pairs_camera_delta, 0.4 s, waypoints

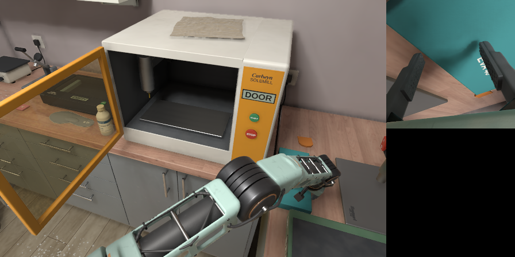R 432 248 944, 13 51 85, -80 -46 39, 70. Camera 837, 0 -79 -62

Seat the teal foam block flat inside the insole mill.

position x=+10 y=+11 z=+5 rotation rx=+0.1 ry=+1.1 rz=+1.2
